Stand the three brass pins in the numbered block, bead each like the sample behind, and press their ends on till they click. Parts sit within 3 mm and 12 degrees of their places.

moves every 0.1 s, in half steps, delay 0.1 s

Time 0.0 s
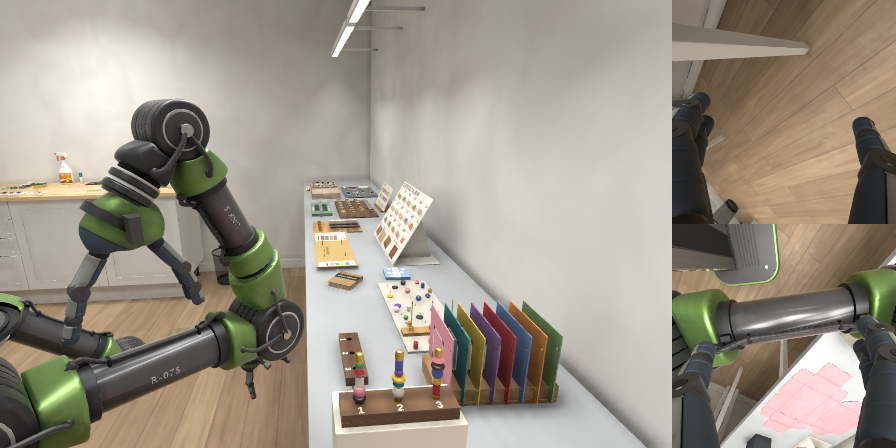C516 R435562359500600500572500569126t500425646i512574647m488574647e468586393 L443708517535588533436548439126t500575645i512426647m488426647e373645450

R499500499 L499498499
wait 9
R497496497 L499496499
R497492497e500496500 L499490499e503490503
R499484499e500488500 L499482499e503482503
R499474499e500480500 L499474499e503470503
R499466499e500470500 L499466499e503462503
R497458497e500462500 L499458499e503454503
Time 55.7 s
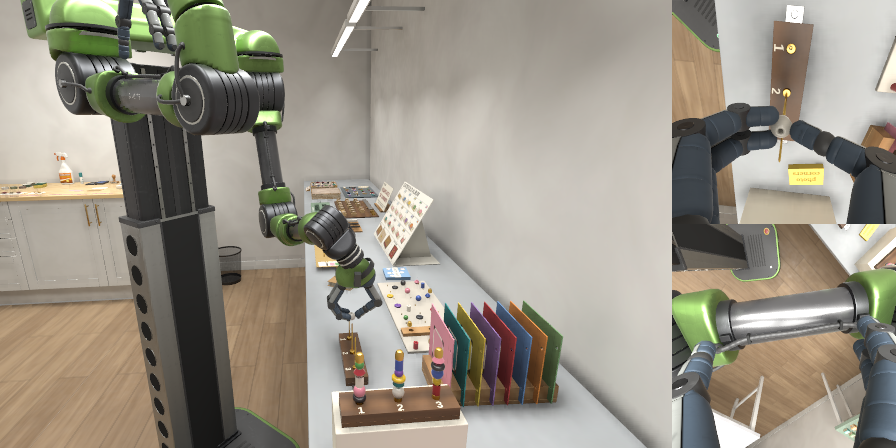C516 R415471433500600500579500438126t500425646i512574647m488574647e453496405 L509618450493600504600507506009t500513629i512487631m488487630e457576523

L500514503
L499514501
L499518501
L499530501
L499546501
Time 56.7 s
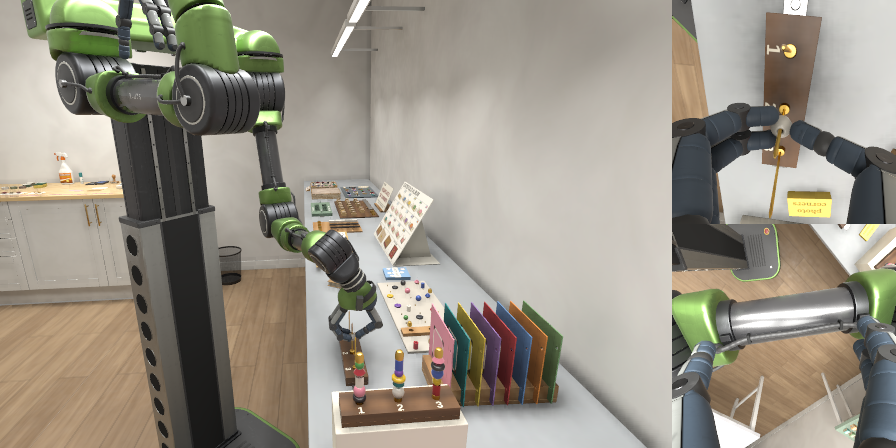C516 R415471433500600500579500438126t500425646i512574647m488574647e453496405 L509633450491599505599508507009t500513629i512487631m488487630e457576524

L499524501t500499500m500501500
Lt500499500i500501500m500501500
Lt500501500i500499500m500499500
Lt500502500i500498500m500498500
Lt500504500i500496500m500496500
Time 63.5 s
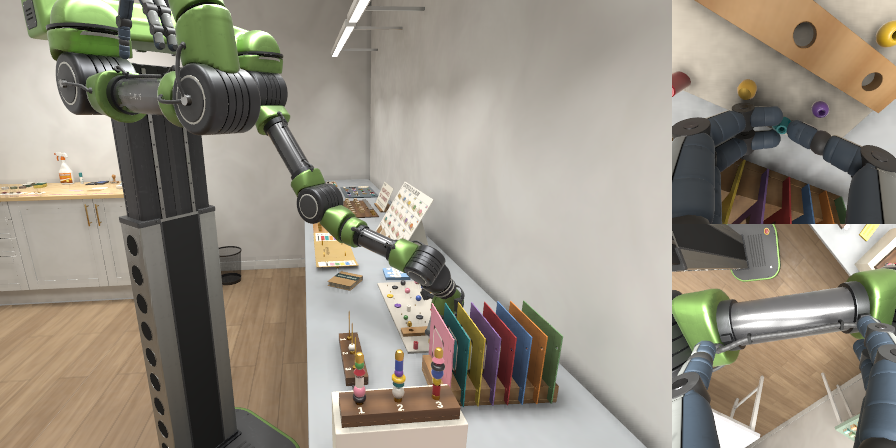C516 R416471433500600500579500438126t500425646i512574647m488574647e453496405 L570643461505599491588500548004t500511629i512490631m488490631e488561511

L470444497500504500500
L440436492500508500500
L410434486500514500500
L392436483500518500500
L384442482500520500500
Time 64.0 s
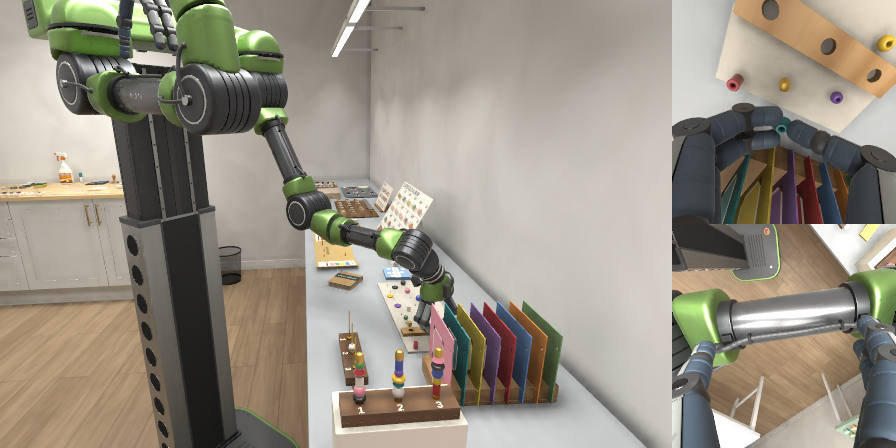C516 R416471433500600500579500438126t500425646i512574647m488574647e453496405 L558631458505599490591500542004t500511629i512490631m488490631e477569517

L380446480500522500500
L377452481500524500500
L377454481500524503500
L376460482500526503500
L376464479500526503500
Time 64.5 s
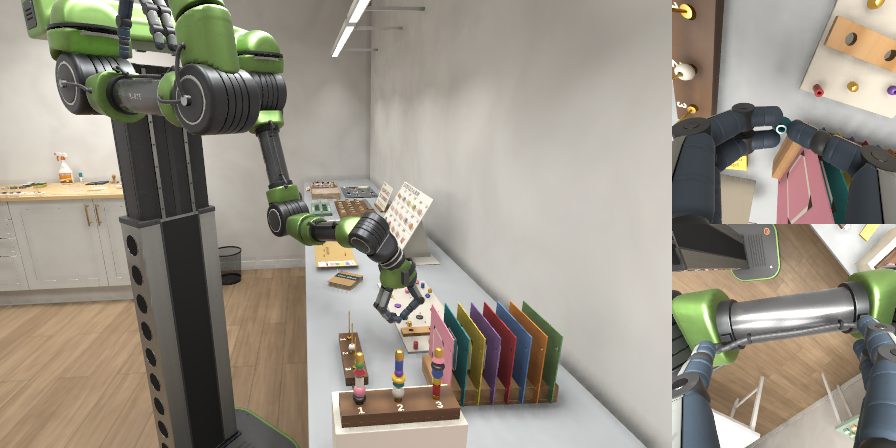C516 R415471433500600500579500438126t500425646i512574647m488574647e453496405 L535621454504599490596499528004t500511629i512490631m488490631e465575523

L374470481500528500500
L382474482500526500500
L403486485500522500500
L430498491500516503500
L462504495500510503500
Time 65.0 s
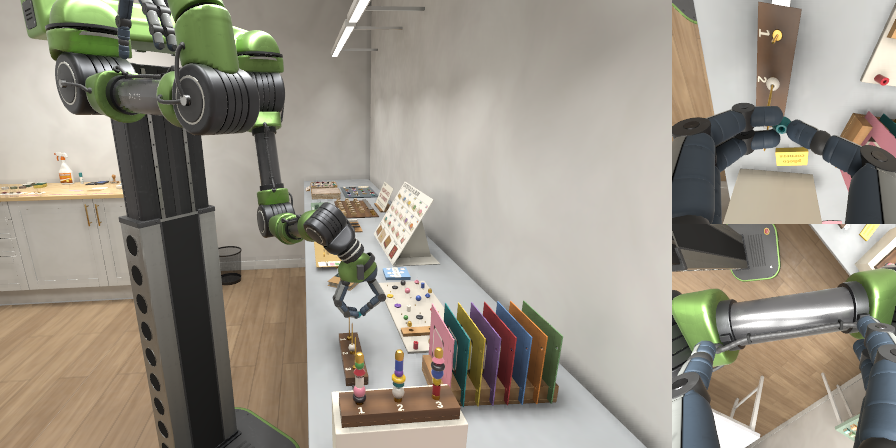C516 R415471433500600500579500438126t500425646i512574647m488574647e453496405 L511616450502599490600499510004t500511629i512490631m488490631e455578529

hold
hold
hold
hold
L503502506506500503500
L506506505509500505500
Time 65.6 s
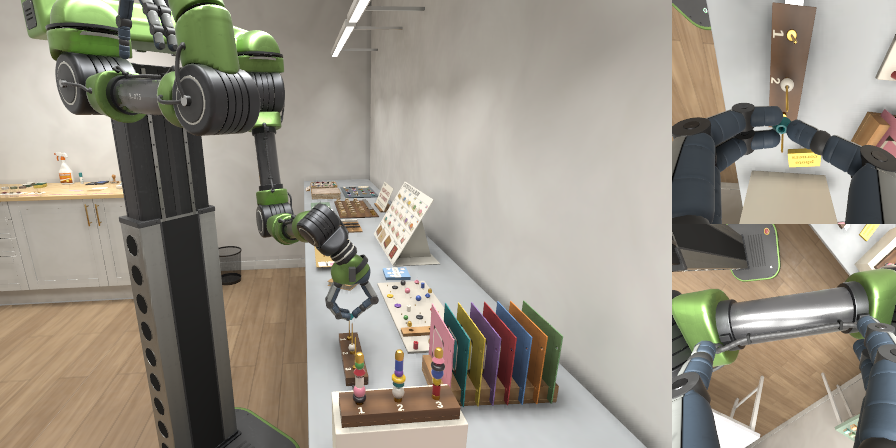C516 R415471433500600500579500438126t500425646i512574647m488574647e453496405 L508617449500599490600500507004t500511629i512490631m488490631e453578530

L507510504509500505500
L504512504
L501512501
L500512503
L497514503
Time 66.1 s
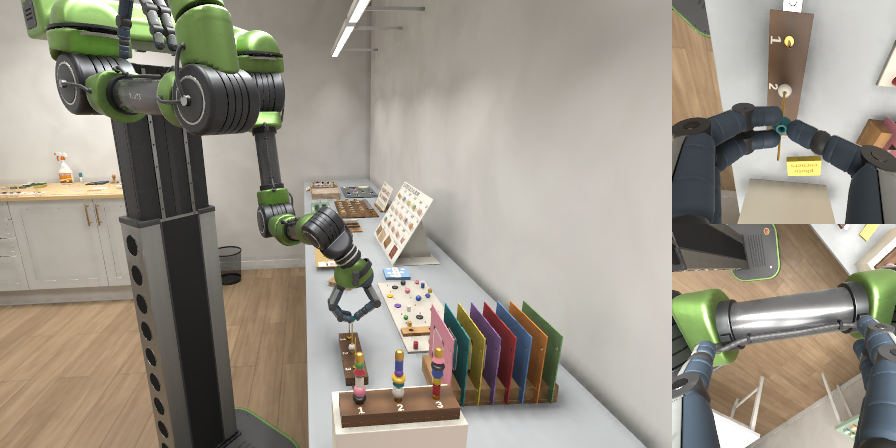C516 R416472433500600500579500438126t500425646i512574647m488574647e453496405 L509619450498600494600503507004t500511629i512490631m488490631e455577528

L497520503
L499532501
L499546501
L499558501
L500562503
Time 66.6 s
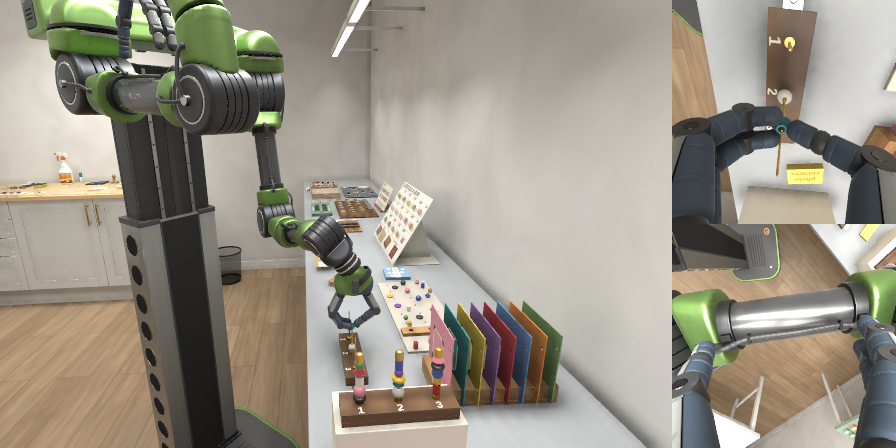C516 R415471433500600500579500438126t500425646i512574647m488574647e453496405 L509625450498600494600503507004t500511629i512490631m488490631e454578529

L500550503
L500532503m500501499
Lt500499500i500501500m500501500
Lt500501500i500499500m500499500
Lt500503500i500498500m500498500
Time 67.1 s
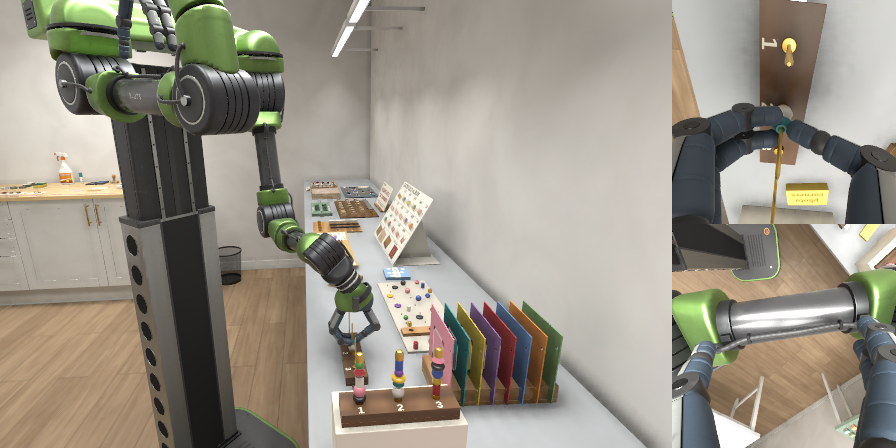C516 R415471433500600500579500438126t500425646i512574647m488574647e453496405 L509634450498600494600503507004t500511629i512490631m488490632e454578530

Lt500504500i500496500m500496500
Lt500505500i500495500m500495500
Lt500507500i500492500m500492499
Lt500506500
hold
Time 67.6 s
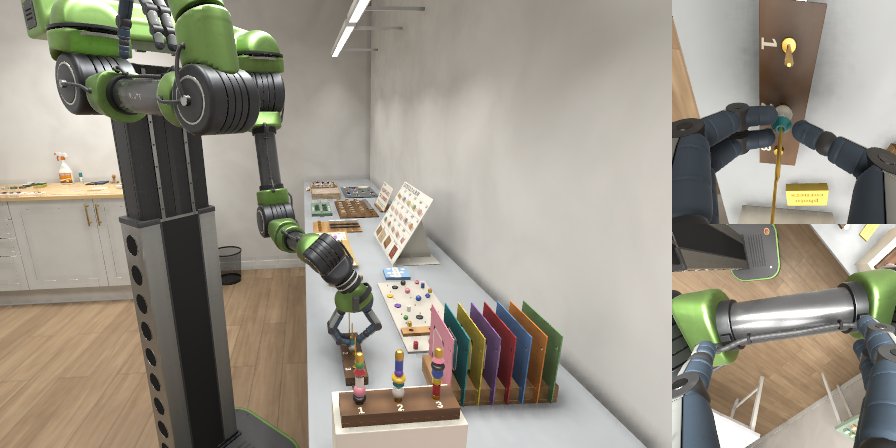C516 R415471433500600500579500438126t500425646i512574647m488574647e453496405 L509634450498600494600503507015t500516630i512485631m488485632e454578530

hold
hold
hold
L499472501
L497442503
L499408510500502500500
